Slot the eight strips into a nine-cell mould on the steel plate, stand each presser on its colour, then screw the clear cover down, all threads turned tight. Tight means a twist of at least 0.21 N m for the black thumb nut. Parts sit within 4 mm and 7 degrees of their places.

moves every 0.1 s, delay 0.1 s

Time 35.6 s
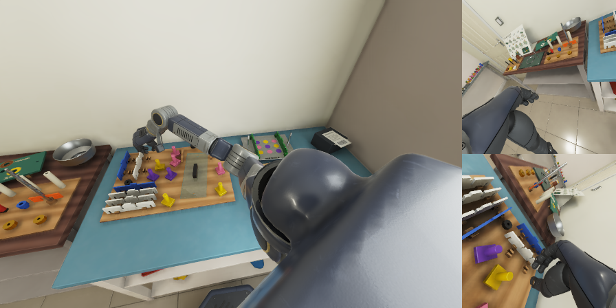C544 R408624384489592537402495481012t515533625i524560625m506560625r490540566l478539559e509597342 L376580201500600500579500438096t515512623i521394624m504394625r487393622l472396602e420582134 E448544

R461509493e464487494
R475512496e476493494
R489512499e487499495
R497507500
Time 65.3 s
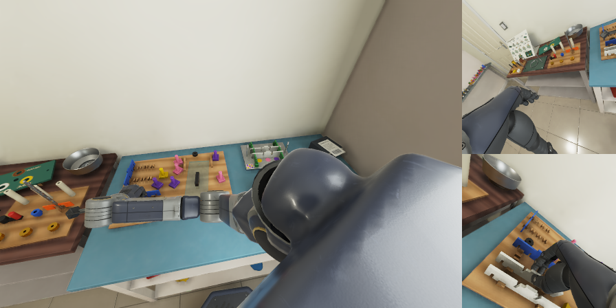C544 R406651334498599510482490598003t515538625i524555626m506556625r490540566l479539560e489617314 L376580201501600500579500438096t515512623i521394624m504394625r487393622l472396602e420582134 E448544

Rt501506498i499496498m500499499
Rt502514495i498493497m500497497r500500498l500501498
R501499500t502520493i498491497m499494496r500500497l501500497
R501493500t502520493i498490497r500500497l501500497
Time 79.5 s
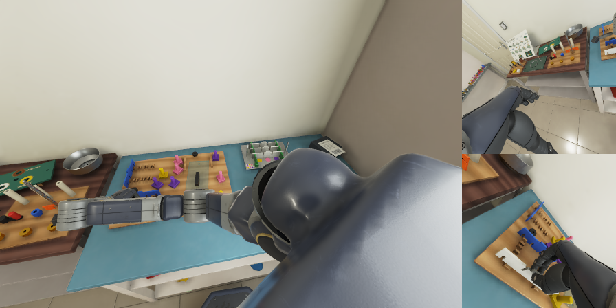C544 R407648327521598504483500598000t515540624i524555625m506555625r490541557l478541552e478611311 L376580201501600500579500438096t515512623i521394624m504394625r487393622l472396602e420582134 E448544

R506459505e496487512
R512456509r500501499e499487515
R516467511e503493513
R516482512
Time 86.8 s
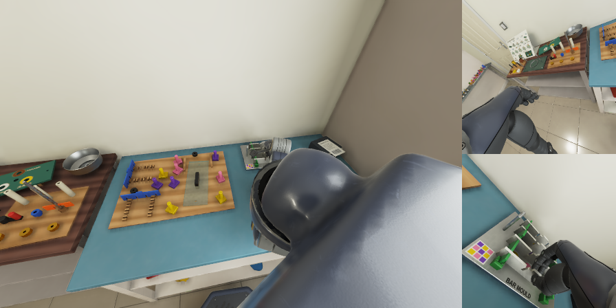C544 R551652401522597513488489599006t515537624i524557625m506558625r490543556l478542551e530633299 L376580201500600500579500438096t515512623i521394624m504394625r487393622l472396602e419582134 E448544

R501494500r500500503l500499504
R500486500t500498500m500501500r500499504l500499503
R497475498500500501500r500498506l501498505
R492465497499500503500r500499504l500500503
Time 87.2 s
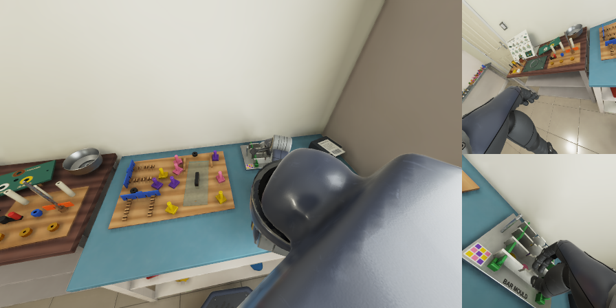C544 R551648401522597513488490599012t515534624i524561625m506561625r490542559l478541554e531632300 L376580201500600500579500438096t515512623i521394624m504394625r487393622l472396602e419582134 E448544

R480464493499500504500r500500504l500500503
R468469488499499504500r500500502l500500502
R459479484499499504500r500500502
R454488483499500504500r500500502
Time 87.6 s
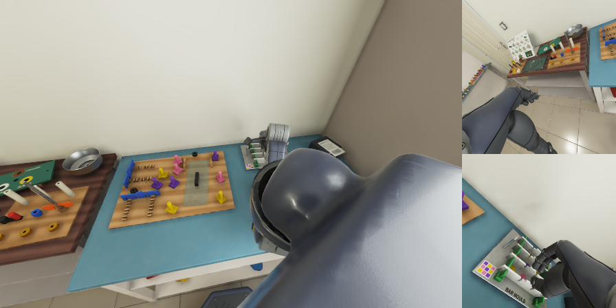C544 R542635398517598512488490599012t515533624i524561625m506561625r490541564l478540558e530631304 L376580201500600500579500438096t515512623i521394624m504394625r487393622l472396602e419582134 E448544

R452495482498500504500l501500501
R453498483498499504500r500499501
R453500483499499504500l501499501
R452500483499500504500e495502493
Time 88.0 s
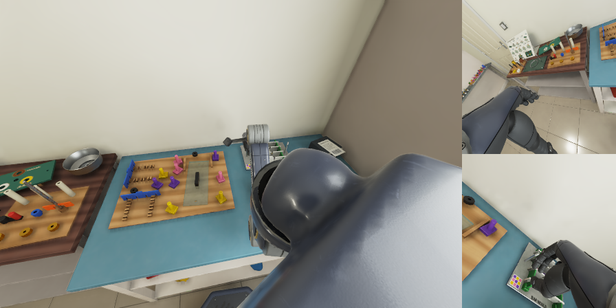C544 R518632390511599510487491599012t515533624i524561625m506561625r490540566l479540559e526632301 L376580201500600500579500438096t515512623i521394624m504394625r487393622l472396602e419582134 E448544

R452500482498500504500e496501496
R453500482498499504500e494501498
R452500483499499504500
R452500483499499504500
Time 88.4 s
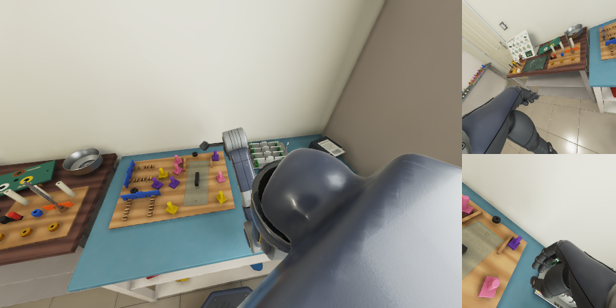C544 R496632382505599509487492599012t515533624i524561625m506561625r490540566l479539560e523633299 L376580201500600500579500438096t515512623i521394624m504394625r487393622l472396602e419582134 E448544

R453500482499499504500
R453500483499500504500
R452499483499500504500
R452499483498499504500
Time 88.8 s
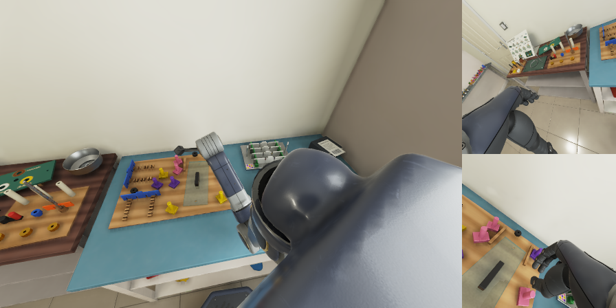C544 R475632374500600507487493599012t515533624i524561625m506561625r490540566l479539560e519633300 L376580201500600500579500438096t515512623i521394624m504394625r487393622l472396602e419582134 E448544

R453500483498499504500
R453500483499499504500
R453499482499499504500
R453499482499500505500
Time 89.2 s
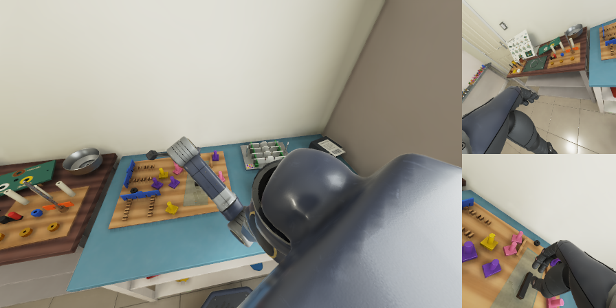C544 R456632368495600506487494599012t515533624i524561625m506561625r490540566l479539560e513631304 L376580201500600500579500438096t515512623i521394624m504394625r487393622l472396602e420582134 E448544

R453500483499500505500e481491511
R452500483499499504500
R453500483499499504500
R453500483499499504500
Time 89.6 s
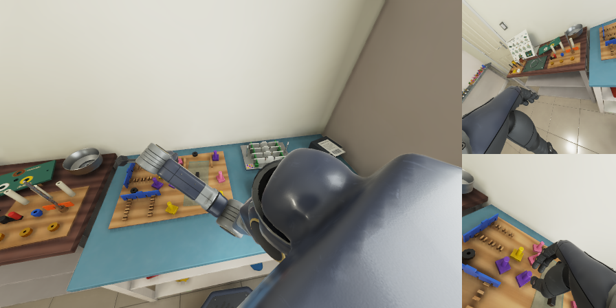C544 R431632359488599504486495599012t515533624i524561625m506561625r490540566l479539560e504627308 L376580201500600500579500438096t515512623i521394624m504394625r487393622l472396602e420582134 E448544

R453504483499500504500
R455509483499500505500
R463518486499499505500
R472525490499499504500
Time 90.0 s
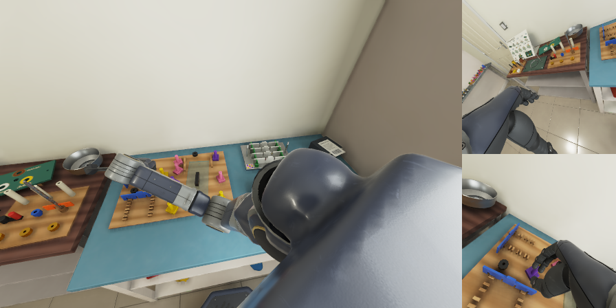C544 R410635351482598502486495599012t515533624i524561625m506561625r490540566l479539560e493622309 L376580201501600500579500438096t515512623i521394624m504394625r487393622l472396602e420582134 E448544

R484525494
R495519498
R500511500500500501500
hold
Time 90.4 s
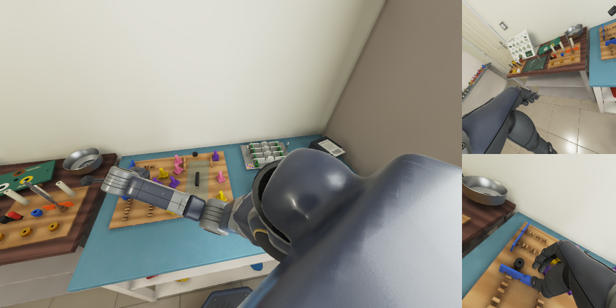C544 R403645349480598501486496599012t515533624i524561625m506561625r490540566l479539560e491622307 L376580201501600500579500438096t515512623i521394624m504394625r487393622l472396602e420582134 E448544

R502500500
hold
hold
R501504500503500501500
R501509499506500502500
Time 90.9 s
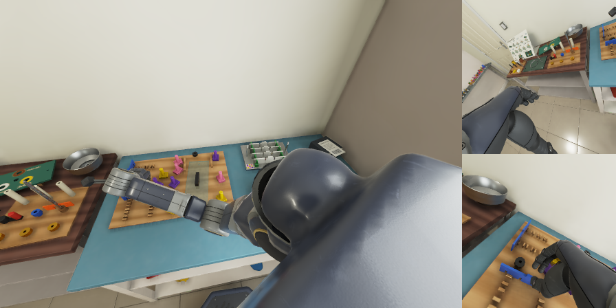C544 R403645349479598501486496599012t515533624i524561625m506561625r490540566l479539560e492623307 L376580201501600500579500438096t515512623i521394624m504394625r487393622l472396602e420582134 E448544

R502512499506500501500
R502511499505499501500t500502500i500497500m500497500
R501510500t500504500i500495500m500495500
R501508500t500504500i500495500m500495500
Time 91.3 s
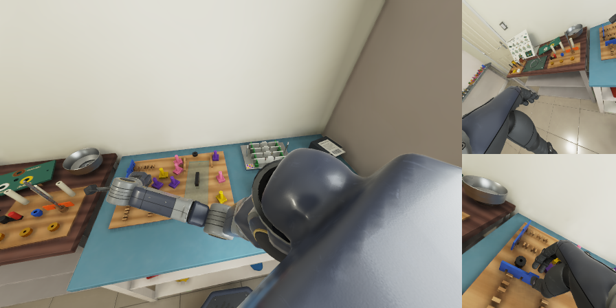C544 R403650349478597509485487598012t515534624i524560625m506560626r490540566l479539560e494625304 L376580201501600500579500438096t515512623i521394624m504394625r487393622l472396602e420582134 E448544

R501505500t500504500i500494500m500494500
Rt500504500i500494500m500495500
Rt500501499i500499499m500499499
Rt501508497i499497498m500497498r500500498l500500499
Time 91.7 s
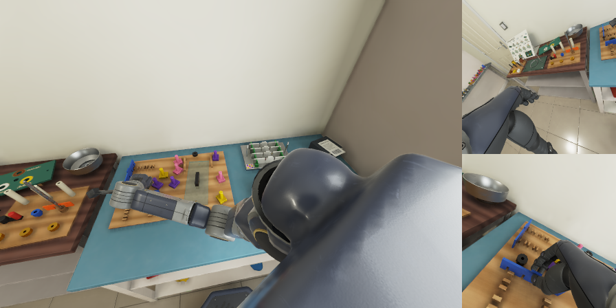C544 R403653349477597510485487598003t515537624i524555626m506555626r490540566l479539560e495625304 L376580201501600500579500438096t515512623i521394624m504394625r487393622l472396602e420582134 E448544

Rt502515494i498495497m499495496r500500497l500500497
R501494501t502517494i498493497m499493496l501500497
R502487500i498492497r500500497
R502477500t502515495r500500497l501501497
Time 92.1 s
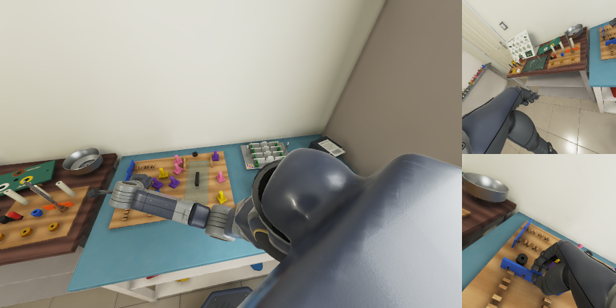C544 R403652349478597510485487598000t515539623i524554625m506554625r490540563l479539557e495625304 L376580201501600500579500438096t515512623i521394624m504394625r487393622l472396602e420582134 E448544

R501468501500501500500e492492509
R505459502500505500500r500500497l500500498e489490511
R513454505500509500500r500500497l500500498
R524460510500511500500
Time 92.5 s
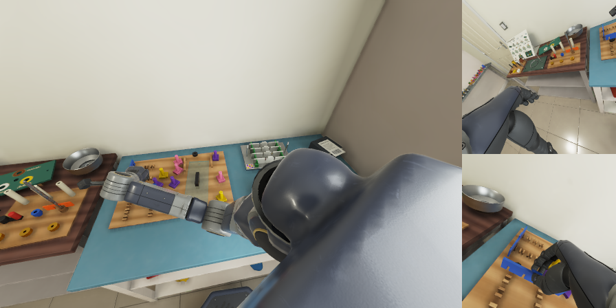C544 R404641349478597510487487598000t515539624i524554625m506554625r491540561l480540554e492623307 L376580201501600500579500438096t515512623i521394624m504394625r487393622l472396602e420582134 E448544

R536470516500513500500
R545482520500514500500r499501498l500501499
R548491521500514500500
R549497521500514500500
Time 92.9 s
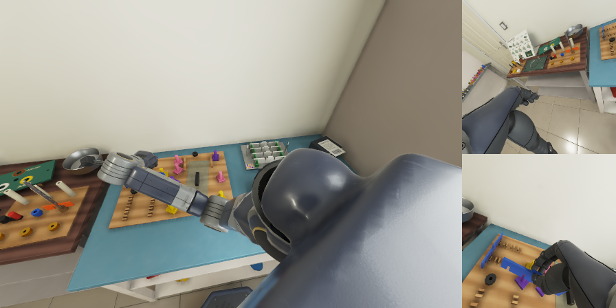C544 R419625356480597515507486599000t515539624i524554625m506554625r491540558l479540552e492622309 L376580201501600500579500438096t515512623i521394624m504394625r487393622l472396602e420582134 E448544

R549499521500514499500r500502499l500501499
R549500521500514499500
R548500522500513500500e518505501
R548500522500513500500
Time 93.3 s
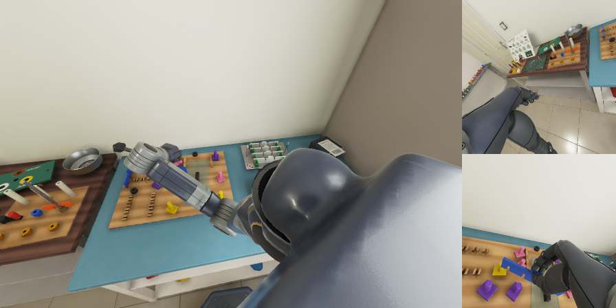C544 R440624365484597519528486595000t515539624i524554625m506554625r490542556l478541551e500625308 L376580201501600500579500438096t515512623i521394624m504394625r487393622l472396602e420582134 E448544

R549500521500514500500
R549500521500514499500
R549500521500514499500
R549500522500514500500
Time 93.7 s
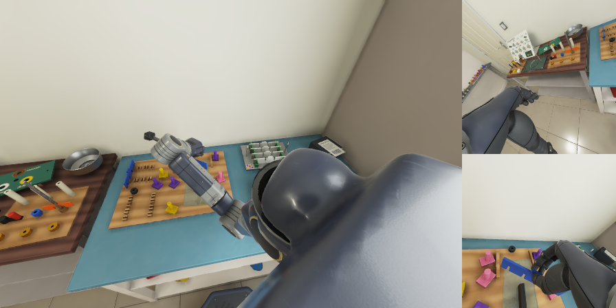C544 R461624375488597521547487587000t515539624i524554625m506554625r490542556l478542551e507628308 L376580201501600500579500438096t515512623i521394624m504394625r487393622l472396602e420582134 E448544

R548500521500514500500
R548499521500514500500
R548499521500513500500
R549499522500513499500e510498508
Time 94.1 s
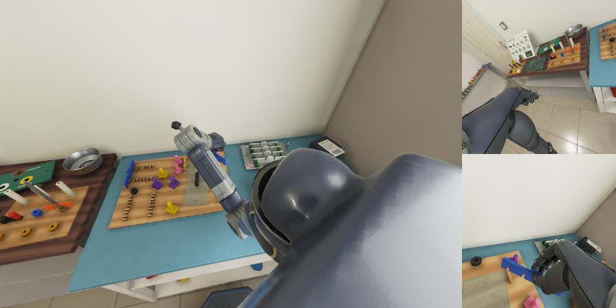C544 R483624384492597523565487575000t515539624i524554625m506554625r490542556l478542551e511628308 L376580201501600500579500438096t515512623i521394624m504394625r487393622l472396602e420582134 E448544

R549500522500514499500e510497510
R548500521501514500500
R548499521501514500500
R548499521500514500500
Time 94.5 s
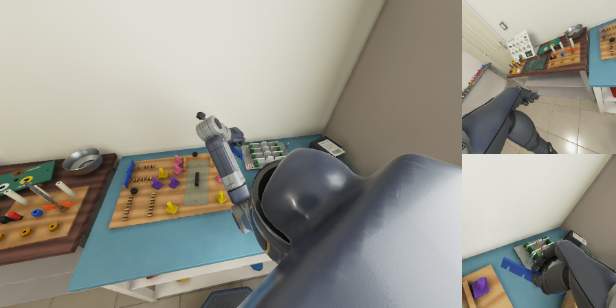C544 R504624394498597524579487560000t515539624i524554625m506554625r490542556l478542551e515627312 L376580201501600500579500438096t515512623i521394624m504394625r487393622l472396602e420582134 E448544

R548500521500513500500
R548500521501513500500t501515494m500493497r499501499
R549499521501514499500
R549501521500514499500
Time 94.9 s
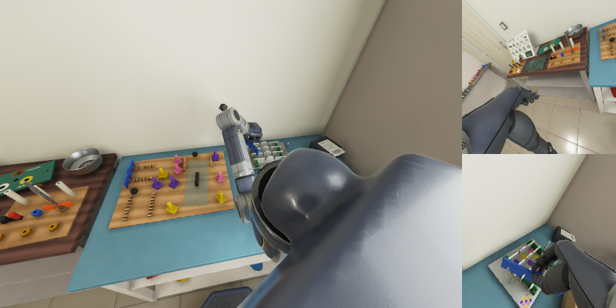C544 R523624402502597524588487545000t515539624i524554625m506554625r490542556l478542551e518624318 L376580201501600500579500438096t515512623i521394624m504394625r487393622l472396602e420582134 E448544

R548503521500514500500e512487519
R545510520500514500500
R541519518501513500500
R530526513501511500500
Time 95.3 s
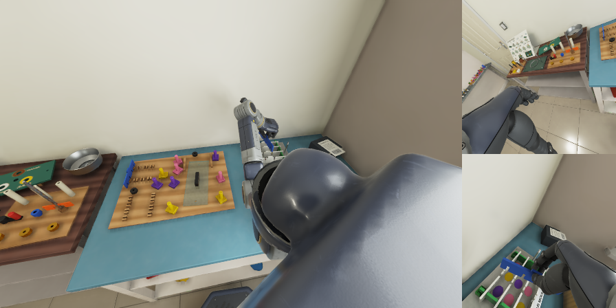C544 R546627413508597523596487523000t515539624i524554625m506555625r489543556l478542551e522618326 L376580201500600500579500438096t515512623i521394624m504394625r487393622l472396602e419582134 E448544

R518530507500509500500
R508525503500506499500
R502518500
R500509499501500500500
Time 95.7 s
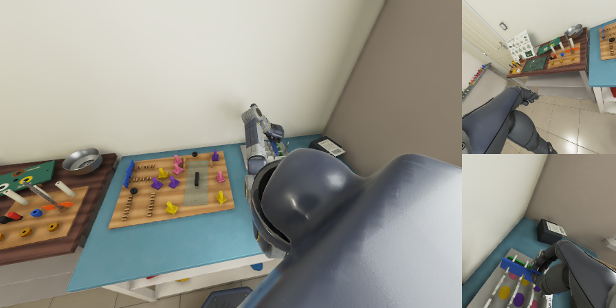C544 R556638417511597521599486509000t515539624i524554625m506555625r489543556l478542551e524616328 L376579201500600500579500438096t515512623i521394624m504394625r487393622l472396602e419582134 E448544

R500503499
hold
hold
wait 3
R500499499
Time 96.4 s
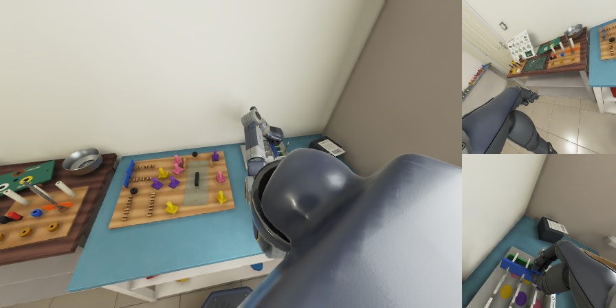C544 R556641417511597522599486509000t515539624i524554625m506555625r489543556l478542551e524617327 L376580201500600500579500438096t515512623i521394624m504394625r487393622l472396602e419582134 E448544

hold
R500499499
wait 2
R500501498
R500503498499501500500
R500504498
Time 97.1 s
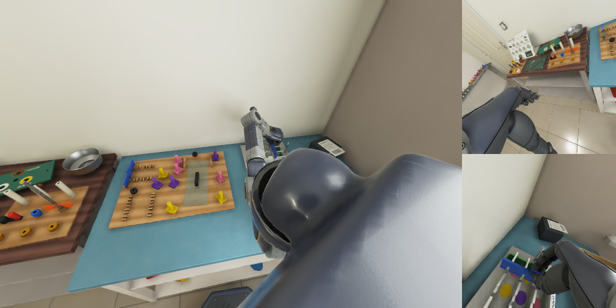C544 R555642417512597522599486509000t515539624i524554625m506555625r489543556l478542551e524617327 L376580201500600500579500438096t515512623i521394624m504394625r487393622l472396602e419582134 E448544

R501505499
R501507499
R501509499
R501509499
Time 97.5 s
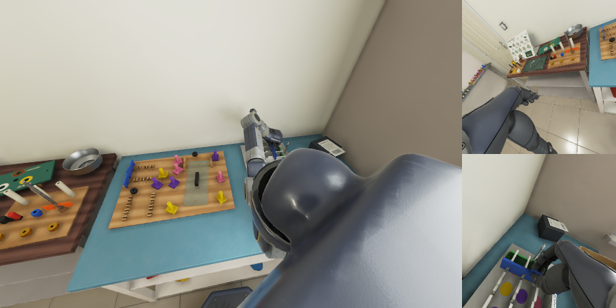C544 R555644417512597521599486508000t515539624i524554625m506555625r489543556l478542551e524618327 L376580201500600500579500438096t515512623i521394624m504394625r487393622l472396602e419582134 E448544

R501508499
R500507500
R500506500
hold
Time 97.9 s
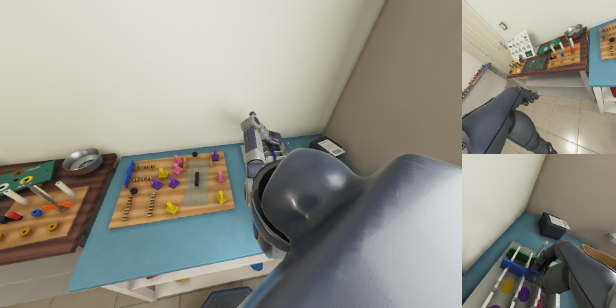C544 R555648417512597521599486508000t515539624i524554625m506555625r489543556l478542551e523618326 L376580201500600500579500438096t515512623i521394624m504394625r487393622l472396602e419582134 E448544

R501500499
hold
hold
R500503499
R500506499t501510496i499493497m500494497
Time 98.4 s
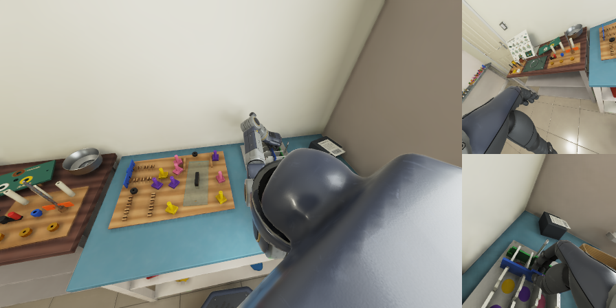C544 R555649417512597521599486508000t515539624i524554625m506555625r489543556l478542551e523618326 L376580201500600500579500438096t515512623i521394624m504394625r487393622l472396602e419582134 E448544

R501506499t500504499i500498499m500498499
R501505500t500499500i500501500m500501500
Rt500498500i500503500m500502500
Rt500497500i500504500m500503500
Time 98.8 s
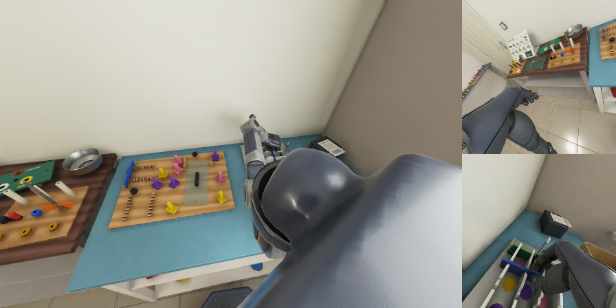C544 R555652417512597521599486508003t514537624i524555625m506556626r489543556l478542551e523619326 L376580201500600500579500438096t515512623i521394624m504394625r487393622l472396602e419582134 E448544

R500499499t500497500i500504500m500504500
R500498499t500498500m500504500r500499502l500499502
R501492499i500502500r500499504l500499503
R500484499500499500500t501499500r501497504
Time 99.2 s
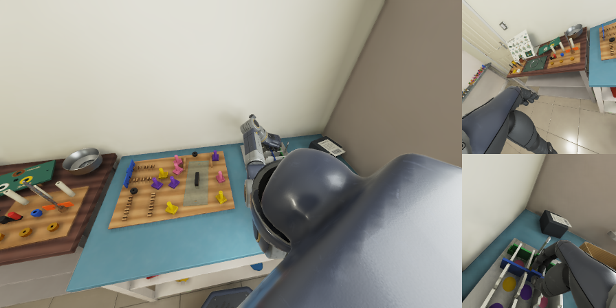C544 R555651417512597521599486508010t514535624i524559625m507560625r490542557l478541552e523619326 L376580201500600500579500438096t515512623i521394624m504394625r487393622l472396602e419582134 E448544

R498474499501493498500r500499505l501499505
R495466499501487496500
R490463498500484494500r500500502l501499504
R484465498500483493500r500500502
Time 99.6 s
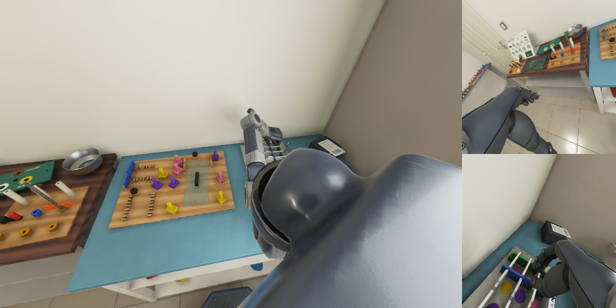C544 R554639416513596523596482521011t515534624i524560625m507561625r490541563l479540557e524620324 L376580201500600500579500438096t515512623i521394624m504394625r487393622l472396602e419582134 E448544

R476471498501483494500r500500502
R469478498501483494500r500500502l500500501e500505492
R464485499501483494500r500500502
R463491498501483494500
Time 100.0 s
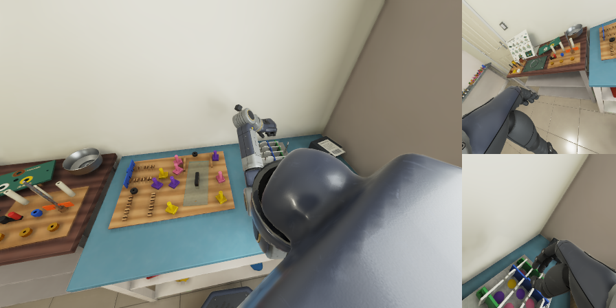C544 R542627416516595528585472545011t515534624i524560625m507561625r490540565l479539559e523622321 L376580201501600500579500438096t515512623i521394624m504394625r487393622l472396602e419582134 E448544

R461496498501483494500
R461499498501483494500
R461500498501483494500
R461500498501483494500
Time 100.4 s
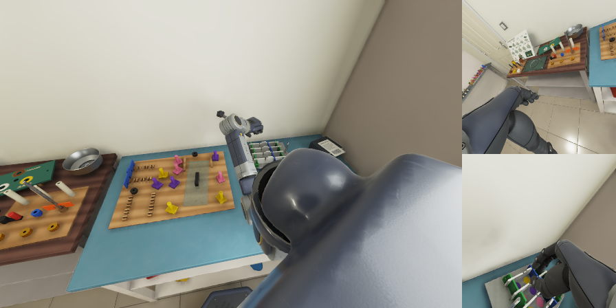C544 R524625416517593534567464565011t515534624i524560625m507561625r490540566l479539559e522625316 L376580201501600500579500438096t515512623i521394624m504394625r487393622l472396602e420582134 E448544

R461500497500482494500
R462500497500483494500
R461500498501483494500
R461500498501483494500
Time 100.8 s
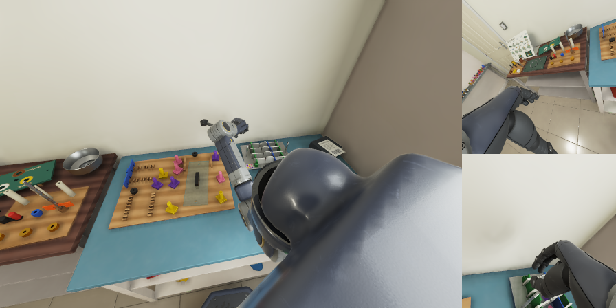C544 R507626415516591539544458579011t515534624i524560625m507561625r490540566l479539559e520627313 L376580201500600500579500438096t515512623i521394624m504394625r487393622l472396602e420582134 E448544

R462500498501483494500
R461500498501483494500
R461500497501483494500
R462499496501482494500e500499503
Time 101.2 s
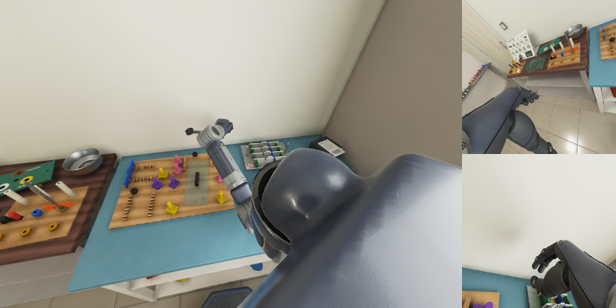C544 R489626415514589544518454587011t515534624i524560625m507561625r490540566l479539559e519628312 L376580201500600500579500438096t515512623i521394624m504394625r487393622l472396602e420582134 E448544

R462499495500482494500e501498504
R463499495501483494500e498498504
R462500494501483495500e497498504
R463500492500483495500
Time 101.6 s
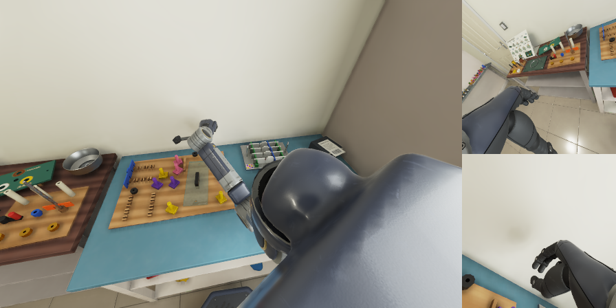C544 R471625413511587548490453588011t515534624i524560625m507561625r490540566l479539559e518627313 L376580201500600500579500438096t515512623i521394624m504394625r487393622l472396602e420582134 E448544

R462500491501483494500
R463500491501483494500
R463499490501483494500
R463499490501483494500
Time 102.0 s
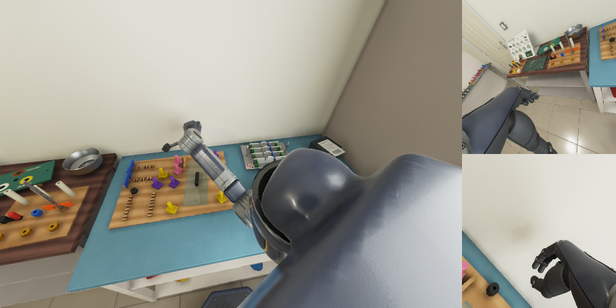C544 R456626410507586551466454582011t515534624i524560625m507561625r490540566l479539559e517626316 L376580201501600500579500438096t515512623i521394624m504394625r487393622l472396602e420582134 E448544

R463500489500482494500
R464499488500482494500
R464499487501483494500
R465499486501483495500e495490512
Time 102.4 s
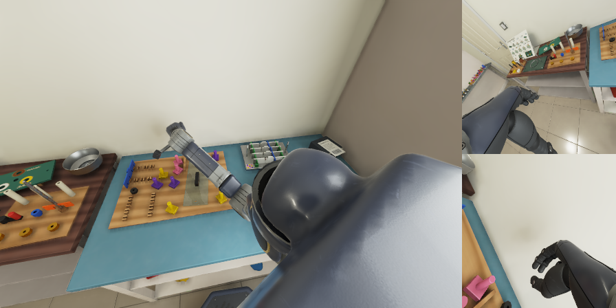C544 R437625404501585553438459567011t515534624i524560625m507561625r490540566l479539559e514623320 L376580201501600500579500438096t515512623i521394624m504394625r487393622l472396602e420582134 E448544

R465500485501483495500
R465500485500483494500
R465499484500482494500
R466498485501483494500
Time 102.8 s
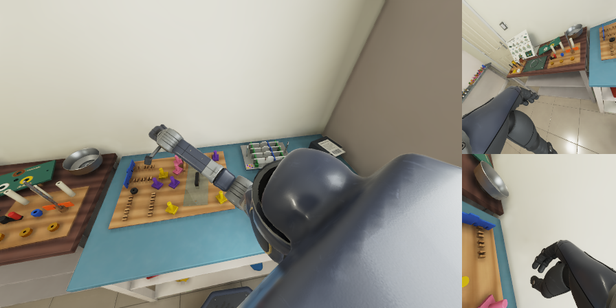C544 R420626398495585553419465548011t515534624i524560625m507561625r490540566l479539559e511618325 L376580201500600500579500438096t515512623i521394624m504394625r487393622l472396602e420582134 E448544

R465499484501483494500
R465499484500483494500
R465499484500483494500
R465499485501482495500
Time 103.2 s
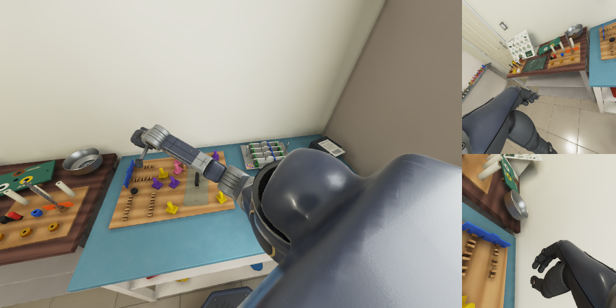C544 R404626391490585551407474525012t515534624i524560625m507561625r490540566l479539559e504611330 L376580201501600500579500438096t515512623i521394624m504394625r487393622l472396602e420582134 E448544

R465499485501482495500
R466499484501483494500
R466499484500483494500
R468499486500484495500
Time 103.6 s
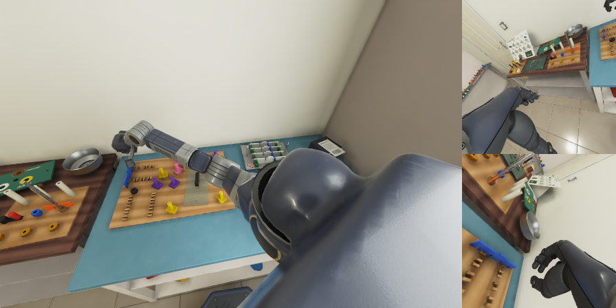C544 R388626384484586549401483499012t515534624i524560625m507561625r490540566l479539559e494601334 L376580201500600500579500438096t515512623i521394624m504394625r487393622l472396602e420582134 E448544

R475499489501487496500
R483499491501491497500
R492499495500496499500
hold
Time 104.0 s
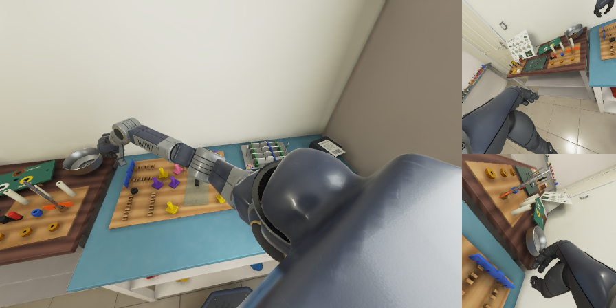C544 R377626379481586547402489482012t515534624i524560625m507561625r490540566l479539559e483592333 L376580201501600500579500438096t515512623i521394624m504394625r487393622l472396602e420582134 E448544

hold
hold
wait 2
R502499500
R503499501
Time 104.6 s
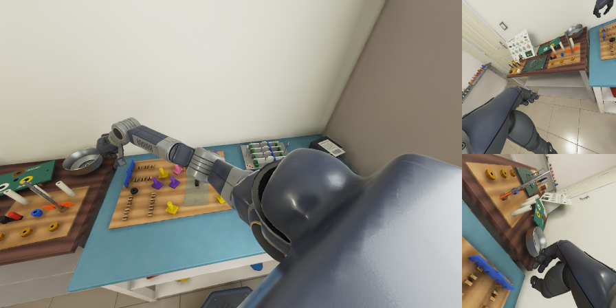C544 R377626379481587547402489482012t515534624i524560625m507561625r490540566l479539559e483592332 L376580201501600500579500438096t515512623i521394624m504394625r487393622l472396602e420582134 E448544

hold
hold
hold
R501502499 L502501500
R501508499e500505501 L502507500e499508501
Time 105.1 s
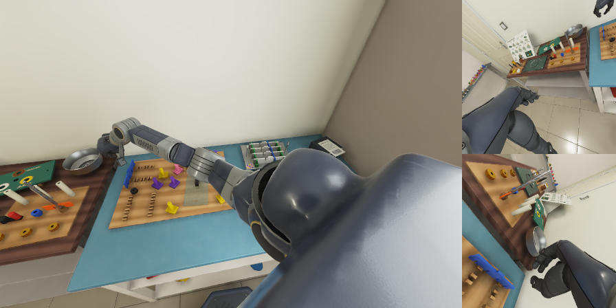C544 R378626380481587546402489482012t515534624i524560625m507561625r490540566l479539559e483592332 L376580201501600500579500438096t515512623i521394624m504394625r487393622l472396602e420582134 E448544

R502515500e500513502 L501515500e499516501
R502521501e499519500 L501522500e500522501
R501523500e498520499 L501523500e500523501
R501521499e498520499 L502521500e500521500
